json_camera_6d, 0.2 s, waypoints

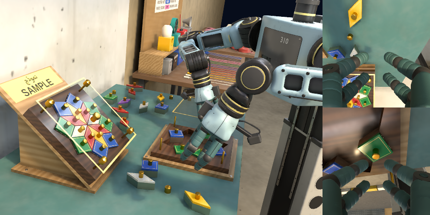R 181 51 1140, 28 95 16, 46 -28 84, 22, tips 18 -19 131, 19 19 132, -19 18 131, -19 -18 131. L 72 107 718, -50 76 41, -26 32 -91, 21, tips 19 19 131, 19 -19 131, -19 -19 131, -19 19 131. Base. Camera 522, 10 -93 -36
{"right": {"position": [0.181, 0.051, 1.140], "rotation": [-0.842, 0.161, 0.515, 0.460, -0.282, 0.842], "gripper": 0.022, "thumb": [0.018, -0.019, 0.131], "index": [0.019, 0.019, 0.132], "middle": [-0.019, 0.018, 0.131], "ring": [-0.019, -0.018, 0.131]}, "left": {"position": [0.072, 0.107, 0.718], "rotation": [0.827, 0.561, -0.039, -0.260, 0.320, -0.911], "gripper": 0.021, "thumb": [0.019, 0.019, 0.131], "index": [0.019, -0.019, 0.131], "middle": [-0.019, -0.019, 0.131], "ring": [-0.019, 0.019, 0.131]}, "base": [0.000, 0.000, 0.000]}

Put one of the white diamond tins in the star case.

{"right": {"position": [0.149, 0.013, 1.163], "rotation": [-0.823, 0.150, 0.548, 0.498, -0.272, 0.823], "gripper": 0.022, "thumb": [0.018, -0.019, 0.131], "index": [0.019, 0.020, 0.132], "middle": [-0.019, 0.018, 0.131], "ring": [-0.019, -0.018, 0.131]}, "left": {"position": [0.072, 0.106, 0.718], "rotation": [0.827, 0.561, -0.039, -0.260, 0.320, -0.911], "gripper": 0.021, "thumb": [0.019, 0.019, 0.131], "index": [0.019, -0.019, 0.131], "middle": [-0.019, -0.019, 0.131], "ring": [-0.019, 0.019, 0.131]}, "base": [0.000, 0.000, 0.000]}
